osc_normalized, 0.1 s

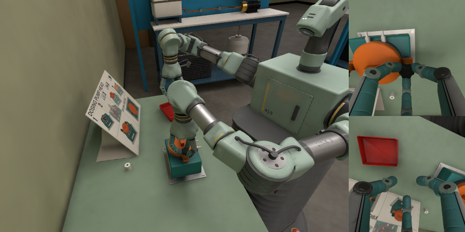R 329 -400 211, 0 1 -100, 46 89 1, 43, tips 0 -30 146, 25 15 147, -25 15 147. L 446 -103 148, 0 0 -100, -15 99 0, 22, tips 0 18 147, 17 -10 146, -16 -10 147. Base. Camera 679 316 669, -35 -72 -60, -88 48 -7

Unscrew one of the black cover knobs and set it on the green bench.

[0.000, 0.000, 0.000, 0.000, 0.000, 0.000, 0.39, 0.000, 0.000, 0.000, 0.000, 0.000, 0.000, 0.000, 0.000, 0.000, 0.000, 0.000, 0.000, 0.000, 0.000, 0.000, 0.90, 0.000, 0.000, 0.000, 0.000, 0.000, 0.000, 0.000, 0.000, 0.000, 0.000, 0.000, 0.000]
